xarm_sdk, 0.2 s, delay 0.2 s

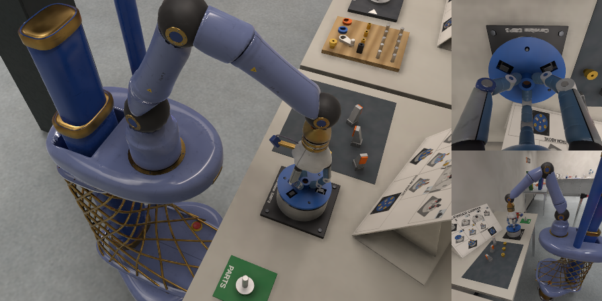R 473 43 946, 0 -1 -100, 48 88 0, 19, tips 0 -18 146, 15 9 146, -15 9 147. Base. Camera 550 -569 1817, -27 56 -78, 91 42 -2
arm.set_servo_cartesian([472.9, 42.8, 945.6, -179.8, 0.3, 151.5])
arm.set_gripper_position(113)
arm.move_thumb(0.0, -17.8, 146.4)
arm.move_index(15.2, 8.8, 146.1)
arm.move_middle(-14.6, 8.8, 146.5)
base.move(0.0, 0.0, 0.0)

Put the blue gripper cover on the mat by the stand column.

arm.set_servo_cartesian([470.2, 63.5, 984.5, -179.8, 0.3, 151.5])
arm.set_gripper_position(24)
arm.move_thumb(0.0, -2.4, 138.4)
arm.move_index(-3.5, -2.3, 134.3)
arm.move_middle(5.8, -3.3, 134.4)
base.move(0.2, 0.0, 0.0)
